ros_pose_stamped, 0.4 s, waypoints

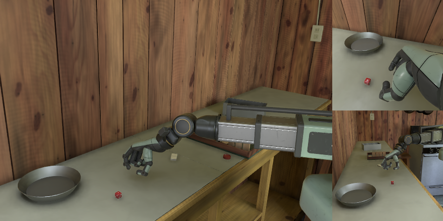R 281 686 970, -33 38 -86, 73 69 2, 17, tips 17 24 106, 17 70 107, 6 43 74, -10 40 66. Camera -621 685 1487, 94 -10 -32, -10 -99 3
pose: {position: {x: 0.2812, y: 0.6863, z: 0.9701}, orientation: {x: -0.379, y: -0.888, z: -0.111, w: 0.235}}
gripper: {position: 0.0175}
thumb: {thumb_x: 0.0170, thumb_y: 0.0241, thumb_z: 0.1062}
index: {index_x: 0.0171, index_y: 0.0697, index_z: 0.1073}
middle: {middle_x: 0.0059, middle_y: 0.0434, middle_z: 0.0743}
ring: {ring_x: -0.0101, ring_y: 0.0401, ring_z: 0.0661}

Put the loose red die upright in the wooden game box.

pose: {position: {x: 0.2469, y: 0.7240, z: 0.9392}, orientation: {x: -0.379, y: -0.888, z: -0.111, w: 0.236}}
gripper: {position: 0.0178}
thumb: {thumb_x: 0.0171, thumb_y: 0.0234, thumb_z: 0.1061}
index: {index_x: 0.0172, index_y: 0.0698, index_z: 0.1071}
middle: {middle_x: 0.0059, middle_y: 0.0434, middle_z: 0.0750}
ring: {ring_x: -0.0101, ring_y: 0.0401, ring_z: 0.0662}
